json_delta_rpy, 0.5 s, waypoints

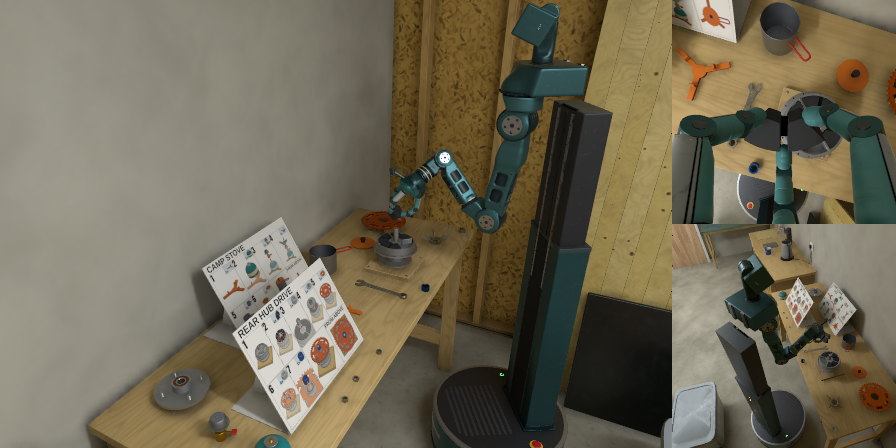R 434 -137 286, 50 -19 -84, -64 -74 -21, 43, tips 0 -29 150, 26 15 151, -27 15 151. Base. Camera 692 1501 996, -2 -91 -42, -100 3 -2

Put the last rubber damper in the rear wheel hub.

{"arm": {"position": {"x": -73.6, "y": -35.5, "z": -72.4}, "rotation": {"roll": 5.5, "pitch": 11.9, "yaw": -12.3}, "grip": 0.19, "thumb": {"thumb_x": -1.0, "thumb_y": 29.0, "thumb_z": -14.0}, "index": {"index_x": -38.0, "index_y": -17.0, "index_z": -22.0}, "middle": {"middle_x": 38.3, "middle_y": -22.6, "middle_z": -26.4}}, "base": {"forward": -0.1, "left": 0.0, "turn_left": 0.0}}
